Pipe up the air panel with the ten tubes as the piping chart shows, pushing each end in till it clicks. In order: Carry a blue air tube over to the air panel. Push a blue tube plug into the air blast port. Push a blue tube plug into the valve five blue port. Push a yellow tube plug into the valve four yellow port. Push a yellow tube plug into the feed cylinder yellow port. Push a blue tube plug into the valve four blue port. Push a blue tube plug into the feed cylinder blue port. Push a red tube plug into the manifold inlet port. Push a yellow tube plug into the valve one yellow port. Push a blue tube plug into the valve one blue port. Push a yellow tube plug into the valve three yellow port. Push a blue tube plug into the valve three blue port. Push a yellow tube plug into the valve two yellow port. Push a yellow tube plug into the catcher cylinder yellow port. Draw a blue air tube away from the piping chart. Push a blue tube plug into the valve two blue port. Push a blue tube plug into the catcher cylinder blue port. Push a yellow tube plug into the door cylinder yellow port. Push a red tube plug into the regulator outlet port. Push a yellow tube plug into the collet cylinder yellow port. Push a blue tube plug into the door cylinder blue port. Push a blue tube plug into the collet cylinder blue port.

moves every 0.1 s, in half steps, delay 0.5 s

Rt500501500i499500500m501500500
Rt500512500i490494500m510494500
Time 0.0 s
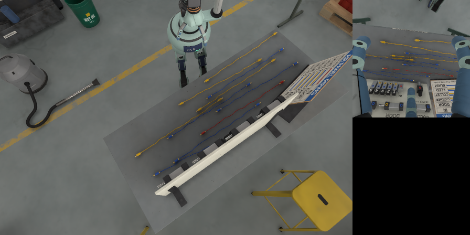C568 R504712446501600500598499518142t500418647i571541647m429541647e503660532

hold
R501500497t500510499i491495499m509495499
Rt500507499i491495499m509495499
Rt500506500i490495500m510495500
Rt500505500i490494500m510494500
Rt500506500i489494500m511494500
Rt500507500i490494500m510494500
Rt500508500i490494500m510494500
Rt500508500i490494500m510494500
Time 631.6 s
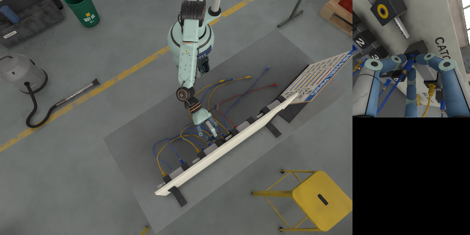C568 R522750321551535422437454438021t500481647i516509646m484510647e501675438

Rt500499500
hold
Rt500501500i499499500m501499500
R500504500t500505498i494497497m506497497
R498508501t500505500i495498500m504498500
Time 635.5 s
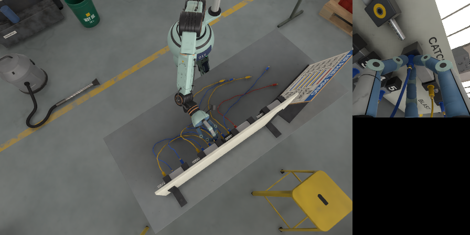C568 R522751320555511417431450448014t500484646i512506646m487508646e499683432

R536494596508478506500
R542506595506476506500
R545514592507474508500
R548518589509472507500
R550522588510472509500
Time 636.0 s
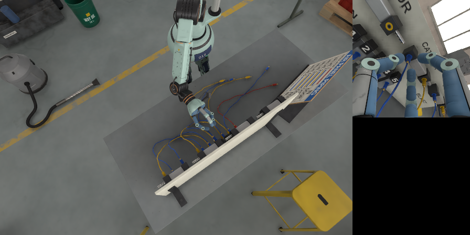C568 R519744336559513420434450443028t500477647i519511647m481511647e497671441

R550526588508470510500
R552530588508468510500
R551532584508470510500
R551534584507470513500
R553538583507468513500
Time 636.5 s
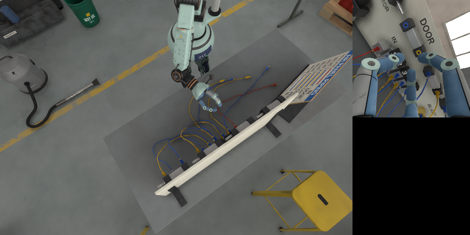C568 R530746362573522435451451428028t500477647i519511647m481511647e499662451

R552540581507468513500
R552542581505468513500
R551542578505470513500
R550546576504470511500
R550550576502470512500
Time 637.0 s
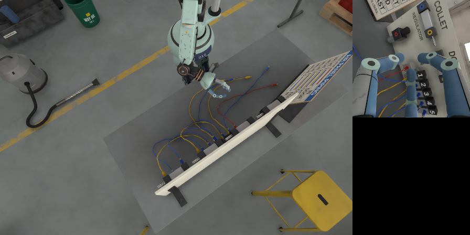C568 R544754386584533458476452415028t500477647i519511647m481511647e503659455

R551554573502472512500
R551556571502474512500
R550560569500476511500
R546566564500478511500
R544572559500478511500
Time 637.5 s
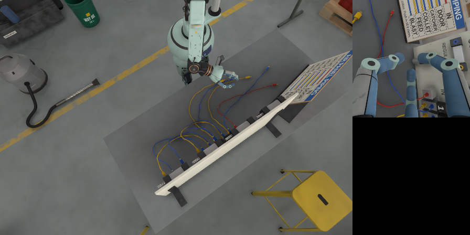C568 R559766408588545483506455411028t500477647i519511647m481511647e509660454

R537572546499482509500
R532570536500486506500
R525558523499490504500
R517544511
R508524504
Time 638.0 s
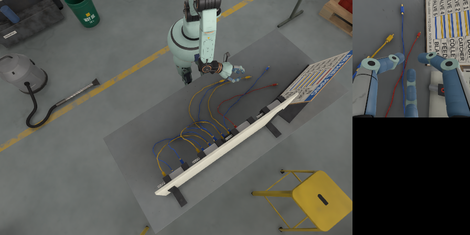C568 R572783428584554504531458415028t500477647i519511647m481511647e519666448

hold
R500500500
hold
R503500501
R517504500
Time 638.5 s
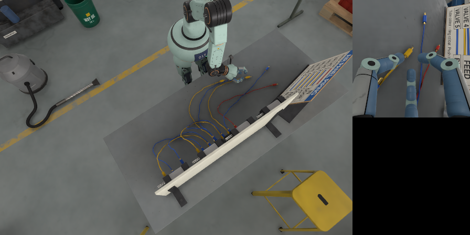C568 R580800436580558514543459420028t500477647i519511647m481511647e530678439

R533510503
R542524504
R539532503
R526534501
R511530502t500507500i495497500m505497500
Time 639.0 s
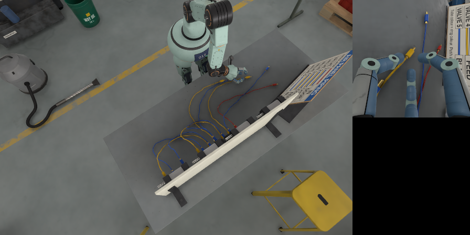C568 R581801436580559513543459420028t500477647i519511647m481511647e530679438

R503520501t500503500i498499499m502498499
R502518499t500501500i493496497m504495498
R503516497t500502499i489494495m506492496
Rt500502500i489494495m507491496
hold
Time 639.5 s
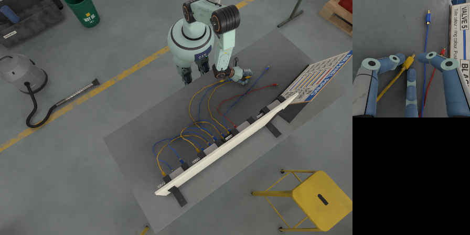C568 R590808437580558514543459420025t500481645i519511647m483512646e538685437

R503510497
R503508497i497498499
R503506497
hold
R503506497
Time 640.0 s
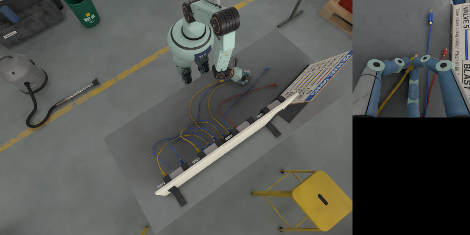C568 R590809438580558514543459420007t500490642i509505643m491512644e539687436

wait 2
R504504499
hold
R502500499
R502496499
R500488500
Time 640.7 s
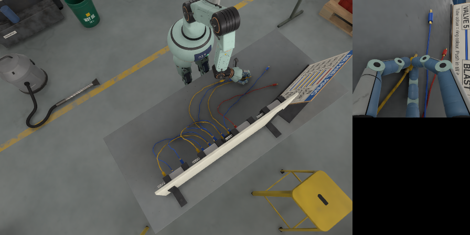C568 R590809437580558514543459420007t500490643i508505643m490512645e539687436

R498480501t500503499m504494498
R496468499t500502500i503501502m499497501
R495456498t500504498i502501501m500497500
R493452498t500501499i503502502m499497500
R494456500t500502499i501501501m501497499
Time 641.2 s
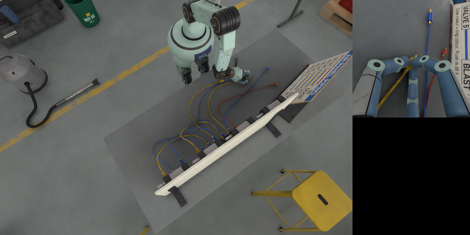C568 R590809437580559514543459420006t500488644i507504642m490510644e539686437

R496474499
hold
R502500499
hold
hold
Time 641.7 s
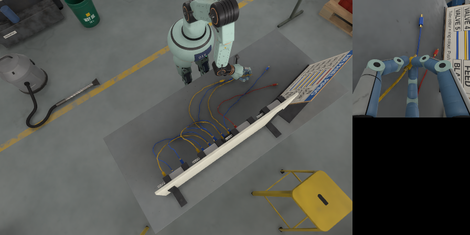C568 R589799437580559513543459420009t500487645i508504643m489510646e536677442

R491476493500504500500
R481450483500510500500
R471430478500514500500
R467420473501516502500
R463416466501518502500
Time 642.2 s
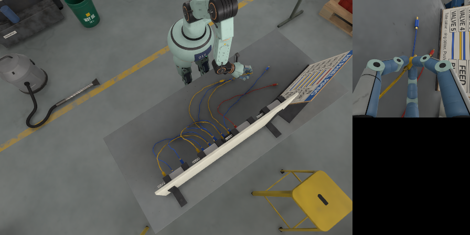C568 R589796437580559513543459420009t500487645i509505644m489510646e535674444

R459420461500522500500t500503499i499500500m503498499
R456426454502524499500t500504498i498499499m504497499
R453432451502526499500t500505498i497498498m505497498
R449440446502528499500t500506497i497498498m505496497
R445448441502528499500t500506497i497498498m505495497
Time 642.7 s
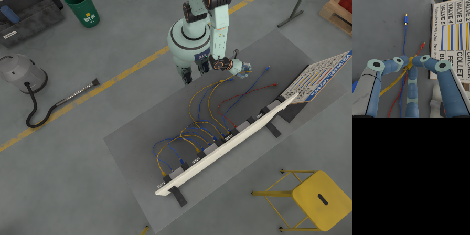C568 R583782432581559505535459416009t500487645i509505644m489510646e527662454

R443454435502530499500
R441460434504532499500t500506497i498499499
R440464432504532501500
R439470428504532501500i499499500
R438474426506534498500
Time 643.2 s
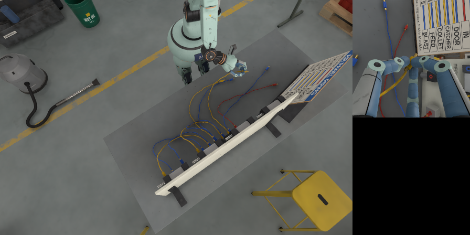C568 R570762419580559487515460409006t500488645i507504643m491511646e516650470

R439480428506532498500
R439484424504532499500
R444486420504532499500
R450488418504530499500
R455492414503528497500i500498500m505494497
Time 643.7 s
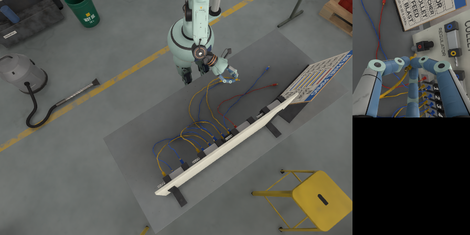C568 R554751401574559467488464408005t500489644i506503643m491511646e511647476

R466494408501526496500
R476496402499526496500
R490498404497522499500
R502500404497518499500
R518508407498512501500
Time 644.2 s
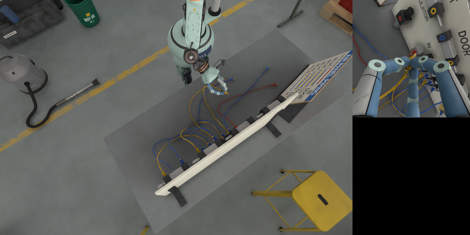C568 R537746379563559450461469413005t500489644i506503643m491511646e508649472

R530516415498508501500
R532520436499504503500t500506497i501499500
R529518456501500502500
R518510479
Rt500505498i502500501m503495498
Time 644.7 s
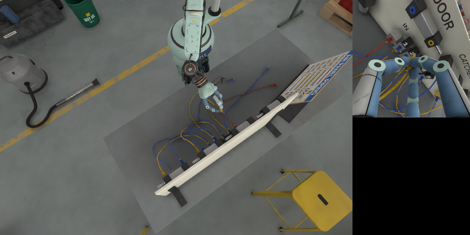C568 R531745353553557438443471424005t500489644i507503643m491511646e507656459

R503500501t500503499i502501501m502496499
hold
Rt500500501i501503500m499496499
Rt500501500
R502500499501506502500t500501499i500502500m500496499
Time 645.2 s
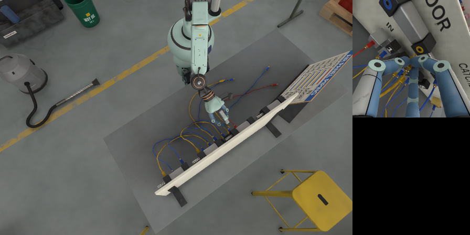C568 R538749338551558437441471425006t500489644i507502643m491511646e510664449

R506498498504518505500t500502499i499500501
R506498500506518504500
R504498501503510501500i499499500m503497499
hold
hold
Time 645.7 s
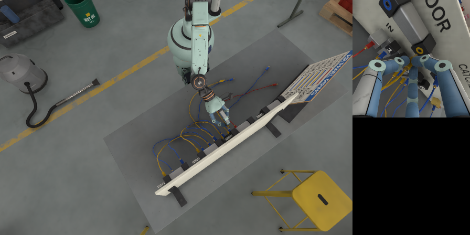C568 R538749338551558437441471425009t500487646i509505644m489510646e510664449

hold
hold
hold
hold
R501498497501494502500t500503499i499500500m503497499
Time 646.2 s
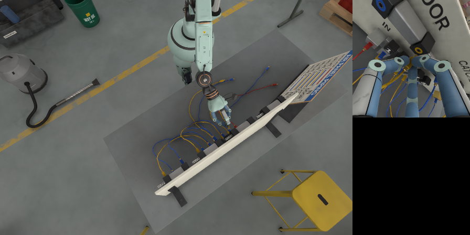C568 R539749338543561433434471431008t500487646i508505645m489510646e512662451

R503496497503488501500t500504498m504497498
R502494495503484501500
R502494495503484501500i499499499
R504496492
R504500492
R502504493
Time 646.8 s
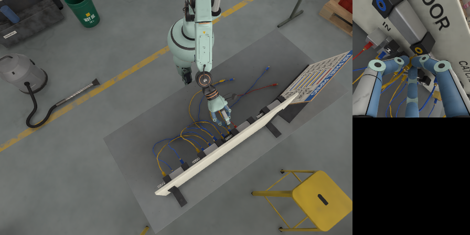C568 R539749337544561434435471430008t500487646i508504644m489510647e512662450

R501504496
R501502496
hold
R503500497
R503500497
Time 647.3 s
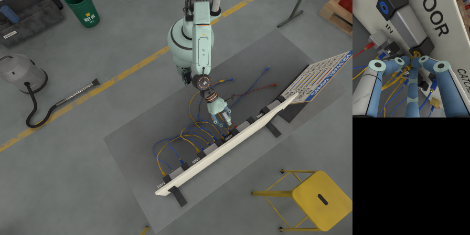C568 R540748336550562440442472423007t500488645i507504644m490511646e511664448

R503500497
R503500497t500501500m503494498
R503500497t500501500i499499500m503495498
R502500495t500499502i502501503m499498502
R502502495t500499501i501501501m499500500
